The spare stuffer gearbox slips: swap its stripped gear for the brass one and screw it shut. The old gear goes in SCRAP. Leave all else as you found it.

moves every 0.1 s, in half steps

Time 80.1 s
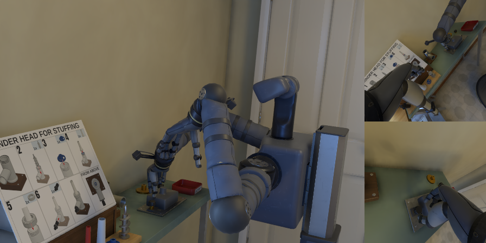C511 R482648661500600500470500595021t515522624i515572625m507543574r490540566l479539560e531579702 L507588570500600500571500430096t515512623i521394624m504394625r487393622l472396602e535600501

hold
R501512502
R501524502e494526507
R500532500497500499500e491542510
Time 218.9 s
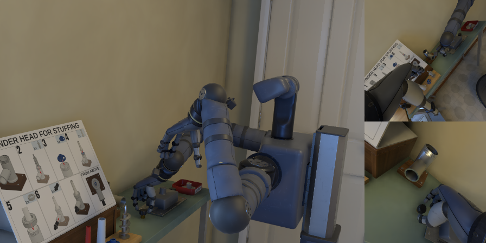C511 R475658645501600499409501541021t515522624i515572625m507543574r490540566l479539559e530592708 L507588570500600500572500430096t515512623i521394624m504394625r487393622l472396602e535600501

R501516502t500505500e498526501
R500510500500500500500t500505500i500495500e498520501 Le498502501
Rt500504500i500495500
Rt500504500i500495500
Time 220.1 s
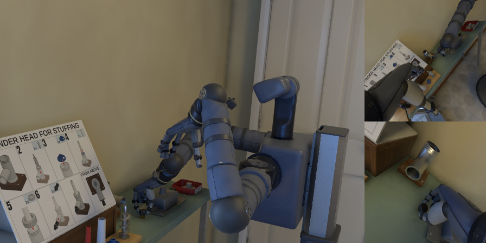C511 R475660646500600500409500542010t515530624i517565625m507543568r490540561l479540555e530596709 L507588570500600500571500430096t515512623i521394624m504394625r487393622l472396602e535600501

R503500501
Rm500500497r500501497l500500498
hold
hold
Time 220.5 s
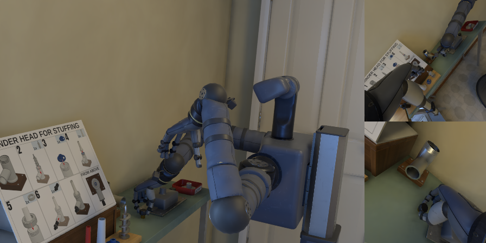C511 R475660646500600500409500542010t515530624i517565625m507543565r491541558l479539553e530596709 L507588570500600500572500430096t515512623i521394624m504394625r487393622l472396602e535600501

R500498500t503519494m500501498r499501498l500501499e500506500
R500494500500498500500e500514504 Le500500500
R501490502500486500500e504520516
R501486504500474500500m500501499r500502499l500501499e511506530
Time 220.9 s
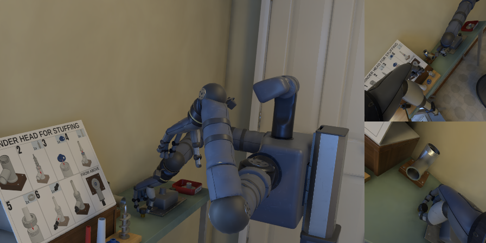C511 R475659646500600500406500535010t515530624i517565625m507544563r490542556l478540552e530599710 L507588570500600500572500430096t515512623i521394624m504394625r487393622l472396602e535600502

R505486509500468500500e513498536 Le502502499
R505480513500468500500
R506480517500468500500
R510482520500468500500
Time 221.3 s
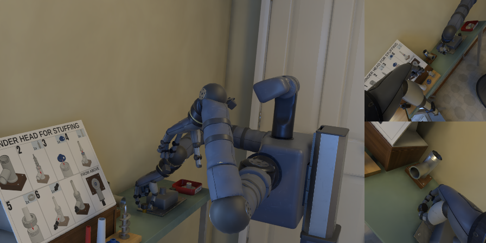C511 R477655649500600501401500512011t515530624i517565625m507545562r490543556l478541551e534597718 L507588570500600500571500430096t515512623i521394624m504394625r487393622l472396602e535600501

R511482524498468501500
R511482528498468501500
R512480532500468500500t504519494i501481494l500501500
R515482533500468500500
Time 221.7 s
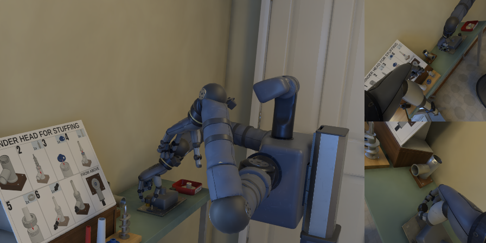C511 R479651655500600500401500488011t516530624i516565625m507545562r490543556l478542551e540595729 L507588570500600500571500430096t515512623i521394624m504394625r487393622l472396602e535600501

R514488531499468498500
R513494529499468498500
R511500524500468500500
R508508516500470500500
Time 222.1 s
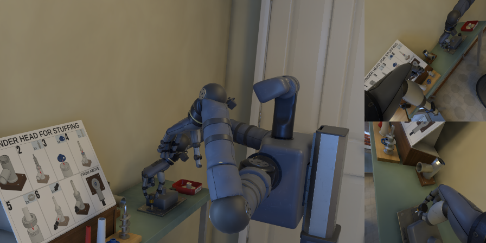C511 R481650660500600500405500468011t517529624i515565625m507545562r490543556l478542551e547596737 L507588570500600500571500430096t515512623i521394624m504394625r487393622l472396602e535600501

R503512507500482500500
R501512502
hold
hold
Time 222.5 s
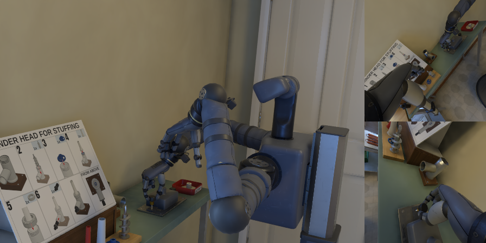C511 R482652661500600500408500460011t517529624i515565625m507545562r490543556l478542551e548597739 L507588570500600500572500430096t515512623i521394624m504394625r487393622l472396602e535600501

hold
R501500502t501519494
R501502502500498500500
R500504500
R500506500
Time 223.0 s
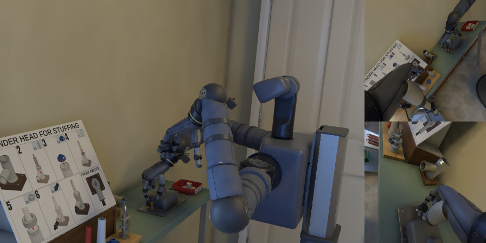C511 R482652661500600500409500459011t517529624i515565625m507545562r490543556l478542551e548597739 L507588570500600500571500430096t515512623i521394624m504394625r487393622l472396602e535600501

R500510500
R500512500
R500510500
R500510500
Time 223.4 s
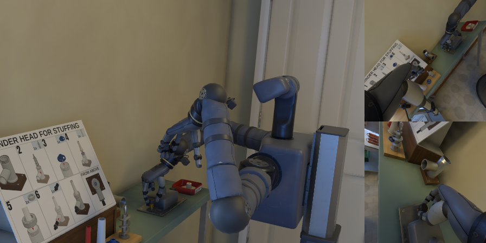C511 R482655661500600500409500459011t517529624i515565625m507545562r490543556l478542551e548599739 L507588570500600500571500430096t515512623i521394624m504394625r487393622l472396602e535600501

R500510500
hold
Rt500519494
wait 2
R501502502499542498500e486514486
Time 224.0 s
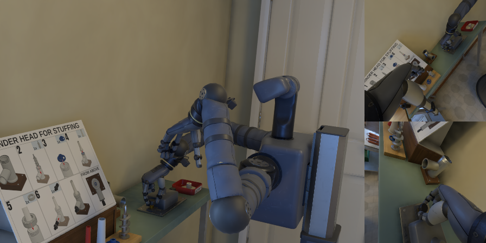C511 R482656661500600500409500459011t517529624i515564625m507545562r490543556l478542551e548599739 L507588570500600500571500430096t515512623i521394624m504394625r487393622l472396602e535600501

R501502502499584498500
R500502500500606500500
R500502500503610501500
R498502501503614501500
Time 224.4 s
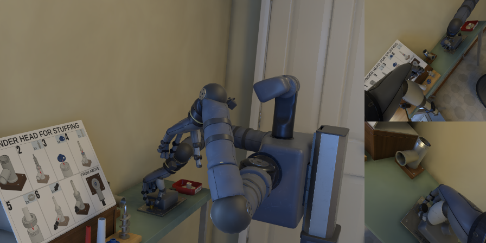C511 R482656661500600499404500528011t515529624i516565625m507545562r490543556l478542551e539601728 L507588570500600500572500430096t515512623i521394624m504394625r487393622l472396602e536599501

R499502503502614499500
R501502502501614497500e454476402
R501502502501610497500t501517495i502484495e462470405
R500500500502576499500t501507498i501493498 Le496502501
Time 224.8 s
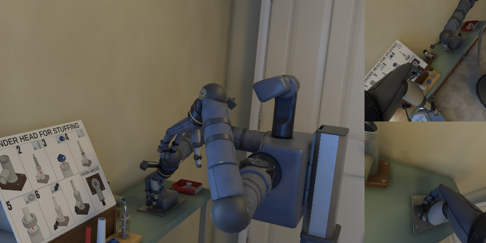C511 R482656661500600499447501585011t515529624i516564625m507545562r490543556l478542551e530598709 L507588570500600500571500430096t515512623i521394624m504394625r487393622l472396602e536599501

R500500500500532500500t500499500i500501500
R501500502500506500500t500498500i500502500
Rt500497500i500503500
hold
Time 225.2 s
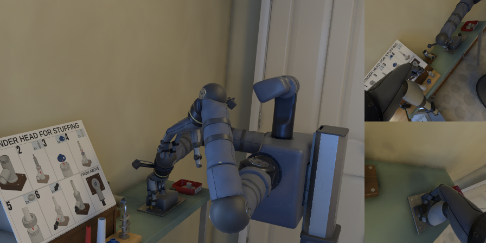C511 R482656661500600500469500595015t515526624i516566625m507545562r490543556l478542551e529599706 L507588570500600500572500430096t515512623i521394624m504394625r487393622l472396602e535600501

Rt500499500
Rm500499502r500499502l500499501
R500500500500496500500m500499507r500498504l501498503
R500500500500462500500m500499508r500497505l501498506e508478522
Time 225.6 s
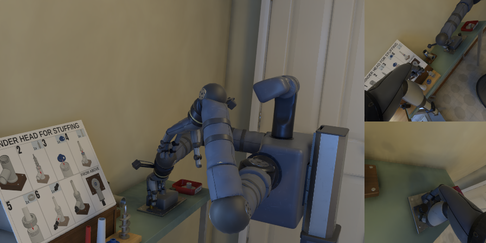C511 R482656661500600500468500595017t515525624i516568625m507544565r490542558l478541552e529599706 L507588570500600500571500430096t515512623i521394624m504394625r487393622l472396602e535600501

R500500500498418501500m500499507r500499506l501499503
R501498502498394501500i499500500m500500505l500500502
R503498503500388500500m500499503r500501503l500500502
R503500501500386500500m499500502r500500502
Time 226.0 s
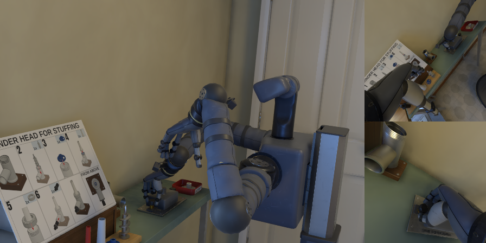C511 R482656661500600500415500553016t515525624i515569625m507543573r490541563l478540556e536593721 L507588570500600500571500430096t515512623i521394624m504394625r487393622l472396602e535600501

R502500499498386501500m499500502r500500502
R500500500498394501500l500500502
R500500500498402501500r500499501
R500500500498422501500t500503500i500497500r500499501l501499502
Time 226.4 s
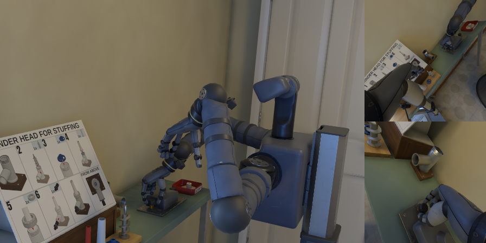C511 R482656661501600501403501477016t515525624i515569625m506543574r490541565l478540559e546593736 L507588570500600500572500430096t515512623i521394624m504394625r487393622l472396602e535600501

R498498501498460501500t501506499i501494499m500500499l501499500
R498500501498506501500t501512497i502488497m500500497r500500498l501500498e501514504
R500500500497556499500t501517495i502483495r500500497e483522483
R500500500499592498500t501517495i502484495m500500497r500500497l501500497
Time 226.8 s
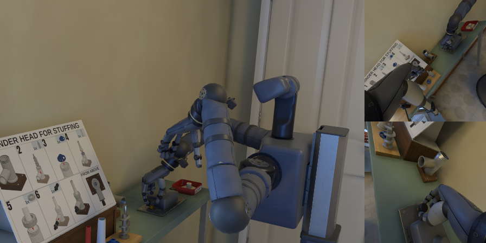C511 R482656661501600500403501477011t514529624i516565625m506543572r490540564l479539558e546595737 L507588570500600500572500430096t515512623i521394624m504394625r487393622l472396602e535600502

R499498498500610500500t503518495i503482494m500500497r500500497l501500497
R499498498503614501500m500500497r500500497
R499498498503614501500i502483494m500500497r500500497l500500498e446494407
R499498498502614499500m500500497r500500497l500500498 Le504498499
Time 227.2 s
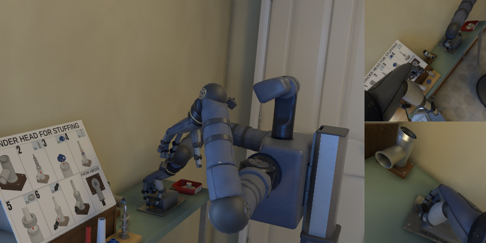C511 R482656661500600499417501555010t513529624i517564625m506543568r490540561l479540555e535595721 L507588570500600500571500430096t515512623i521394624m504394625r487393622l472396602e534600502

R498498501502616499500e457502403
R500498500502602499500t503512497i501489497
R500498500503558501500t501503499i501498499m500500501r500500501l500500501
R500498500502504499500t500499500i501501500
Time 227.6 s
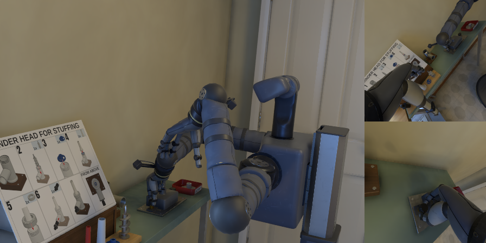C511 R482656661500600500469500595011t513529624i515565625m506543566r491540559l479540553e529597706 L507588570500600500571500430096t515512623i521394624m504394625r487393622l472396602e535600501

R500498500500446500500t500498500i501502500e515468535
R498498501500406500500m500500501
R501500502500388500500
R503500503500386500500i500499500
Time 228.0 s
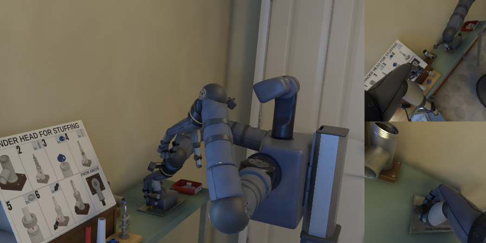C511 R481656661500600500422500563014t513526624i516567625m506543568r491540560l479540554e534591717 L507588570500600500572500430096t515512623i521394624m504394625r487393622l472396602e535600502

R503500501499386498500
R501500502497388499500
R501500502498392501500
R501500502498402501500t502500500i499499500m500500506r499501506l500499505e540498549
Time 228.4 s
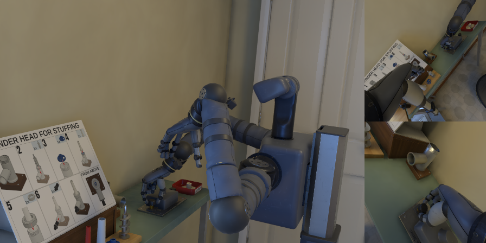C511 R482656661501600501401501486014t513526624i516567625m506543568r491540560l479540554e545591734 L507588570500600500571500430096t515512623i521394624m504394625r487393622l472396602e535600502

R500500500498438501500t502503500
R499498498498482501500t502510498i500491498m500501503r500501503l500500503
R500502500498538501500t502517495i502484495m500500497r500500497l501501498e492528497
R500500500498582501500r500500497e470534473 Le501502502
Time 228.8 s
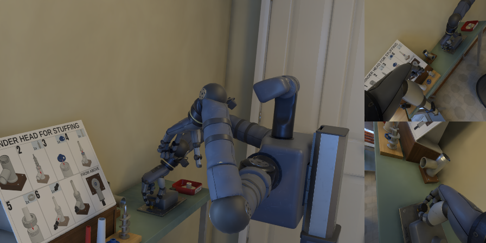C511 R482656661500600500404500471011t514529624i515565625m506543572r490540564l479539558e547592736 L507588570500600500571500430096t515512623i521394624m504394625r487393622l472396602e535600502

R500500500500606500500t503517495i503484495m500500497r500500497
R497500499500614500500i503483495m500500497r500500497l500500498
R497500499500616500500m500500497l500500498
R497500499502614499500t503518495m500500497r500500497l500500498
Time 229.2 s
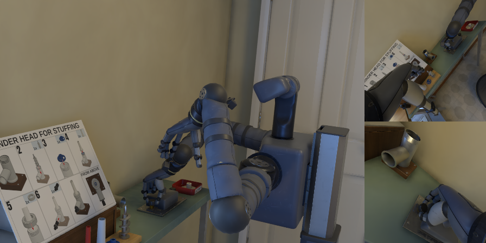C511 R482656661500600499412501548010t513529624i517564625m506543568r490540560l479540555e537594723 L507588570500600500571500430096t515512623i521394624m504394625r487393622l472396602e535600501

R499500498502614499500m500500497r500501497l500501498e456504406
R499500498502612499500 Le502500499
R500498500504578499500t505518495i501485495m500501498r500501498l500501498
R500498500502534499500
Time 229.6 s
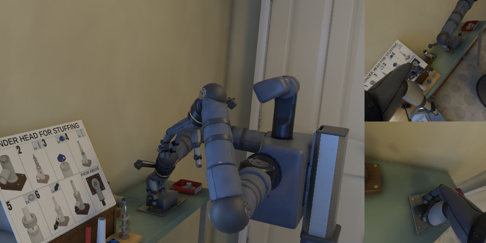C511 R482656661500600500467500594010t513529624i517564625m506543565r490541558l478541553e529596707 L507588570500600500572500430096t515512623i521394624m504394625r487393622l472396602e535600501

hold
Rt506518494m500501499r499501499l500501499
Rt505515496i502486496
Rt502507498i501494498r500501500
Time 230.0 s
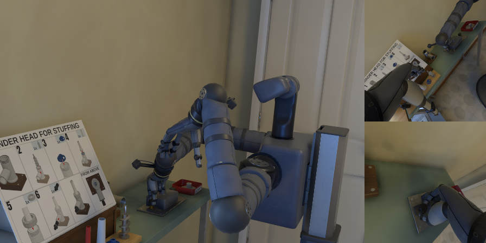C511 R482656661500600500470500595011t514529624i516564625m506545563r490542557l478542551e529597706 L507588570500600500571500430096t515512623i521394624m504394625r487393622l472396602e535600501

R498500501500494500500t499500500i500501500m500499501r501499501l500499501
R498500501500460500500t499498500i500502500
R498500501500418500500t500498500i500502500e523466555
R501500502500394500500t500499500
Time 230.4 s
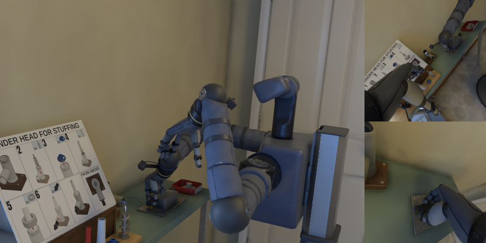C511 R481656661500600500443500582014t514526624i516567625m506544564r491541557l478541552e531593711 L507588570500600500572500430096t515512623i521394624m504394625r487393622l472396602e535600501

R503500503500388500500
R503500501498386501500i500499500
R502500499498386501500i500499500
R502500499498390501500
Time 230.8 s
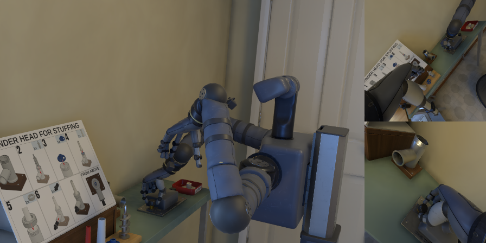C511 R482656661500600500401500513015t514526624i516567625m506544564r491541557l478541552e541590729 L507588570500600500571500430096t515512623i521394624m504394625r487393622l472396602e535600501

R503502501499396498500
R501500502498422501500t501501500i499500500m500500510r499499509l501498507e530494534
Rt502508498i500493498m500500509r499499507l501499506
R500500500498512501500t502515496i502486496m500500504r499501503l501500503e497508497
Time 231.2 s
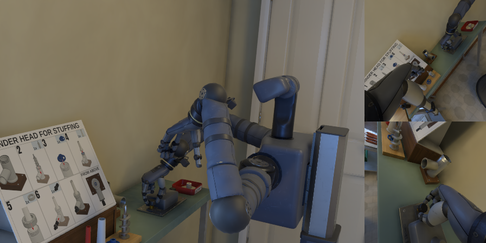C511 R482656661500600500408500460013t515527624i515566625m506543571r490540564l479539557e548590737 L507588570500600500571500430096t515512623i521394624m504394625r487393622l472396602e535600501

R500502500499558498500t502517496i503485496m500500497r500500497l501501498
R500500500499588498500t502512497i502489497m500500497r500500497
R499500498500602500500t502513496i501487496m500500497r500500497l500500498
R499500498501610502500t503515495i501485495m500500497r500500497l500500498
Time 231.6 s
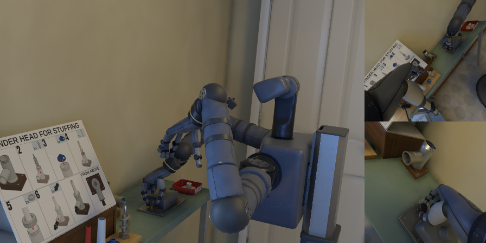C511 R482656661501600499401501515011t514529624i516565625m507543569r490540561l479540555e541590730 L507588570500600500572500430096t515512623i521394624m504394625r487393622l472396602e535600501

R499500498503614501500t504518495i502483495m500500497l500500498
R499500498502616499500i502484495m500500497r500501497l500501498
R497500499502616499500m500500497l500501498e458526411
R499500498502604499500t503513497i501489497m500500499r500500499e467538423
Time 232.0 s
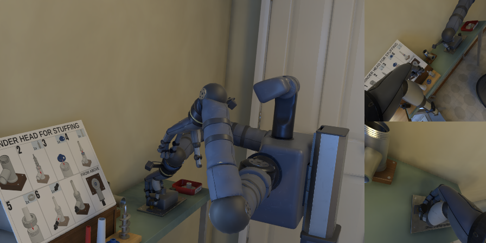C511 R482656661500600499445501583011t514528624i515564624m507544565r490541558l478541553e531593711 L507588570500600500571500430096t515512623i521394624m504394625r487393622l472396602e535600502

R499500498502562499500t501504499i501497499m500500501r500499501l500499501
R500500500502510499500t501499500i501501500m500500502l500499501
R500500500500452500500t501498500i501501500
R498500501500410500500e525468561
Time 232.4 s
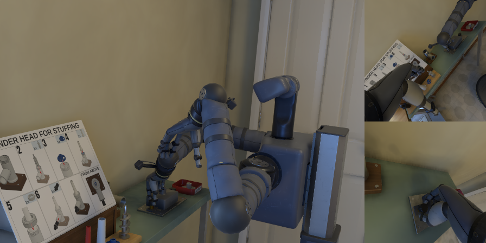C511 R482656661500600500455500589013t514527624i516566625m507543566r490540559l478540553e530595709 L507588570500600500571500430096t515512623i521394624m504394625r487393622l472396602e535600501

R501500502500390500500
R503500501499386498500
R503500501499386498500
R501500502498388501500i500499500
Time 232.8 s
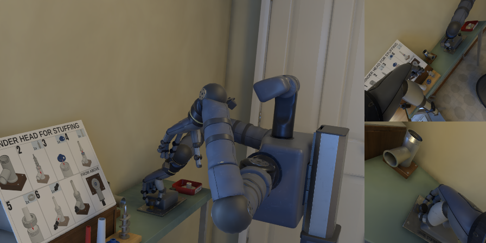C511 R482656661501600501404501527014t514526624i516566625m507544566r490540559l478540553e539590726 L507588570500600500571500430096t515512623i521394624m504394625r487393622l472396602e536599501

R501500502498394501500
R503500501497400499500t501500500i499500500m500500508r500500507l501499507e543498552
R500500500498434501500t501505499i500497499l501499506
R497500499496478501500t502512497i501489497m500500504r500501503l501500503
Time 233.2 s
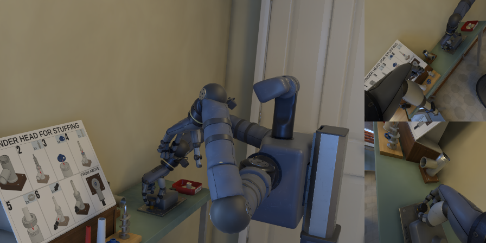C511 R482656661500600501408500461013t515527624i515567625m507543572r490540564l479539558e547590737 L507588570500600500572500430096t515512623i521394624m504394625r487393622l472396602e535600501

R500502500497532499500t501516496i502484496m500500497r500501498l501501498e492524495
R500500500500578500500t502516496i502486496m500500497r500500497e474530476
R500500500500604500500t502517495i502485495m500500497r500500497l501500498
R499500498500614500500i502483495m500500497r500500497l500500498
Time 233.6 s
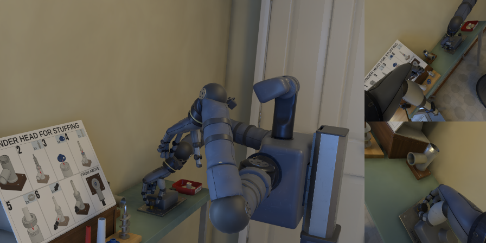C511 R482656661501600499400501506010t515529624i516565625m507543570r490540562l479540556e543594732 L507588570500600500572500430096t515512623i521394624m504394625r487393622l472396602e535600502

R497500499502616499500t503518495l500500498
R498500501502616499500m500500497r500500497l500500498
R500500500502616499500m500500497l500501498
R500500500502614499500t503518495i502485495l500500498e460514406
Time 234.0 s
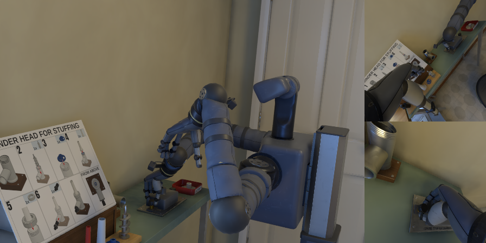C511 R482656661500600499438501578010t514529624i515564625m507543566r490540559l479540553e532596714 L507588570500600500572500430096t515512623i521394624m504394625r487393622l472396602e535600502

R500500500502580499500t501508498i501493498m499500500l501500500
Rt500499500i501500500m500500502r500500501l500500501
R500500500502474499500t500498500i500501500
R500500500500422500500t501497500i500502500l500500501e520466548
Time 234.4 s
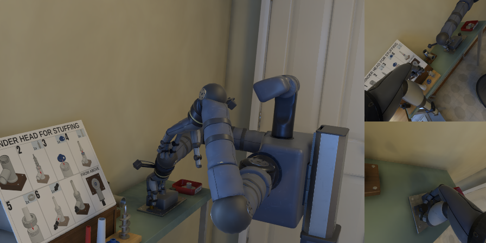C511 R482656661500600500460500592013t513527624i516566625m507543567r490540559l479540554e530597708 L507588570500600500571500430096t515512623i521394624m504394625r487393622l472396602e536599501

R501500502500394500500
R501498502500388500500
R503498501500388500500i500499500
R503500501498386501500i499500500m500500502r500500502l500500502
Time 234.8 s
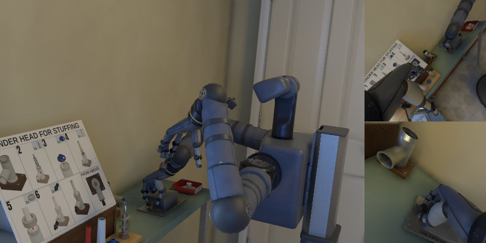C511 R482656661501600501407500536015t514525624i516567625m507543567r490540559l479540554e538591724 L507588570500600500572500430096t515512623i521394624m504394625r487393622l472396602e535600501

R500500500498390501500i499500500
R501500502497396499500i500501500m500500502
R500500500498420501500t501504500i500496500m499500506r500500505l500499504e530494534
R498500501498460501500
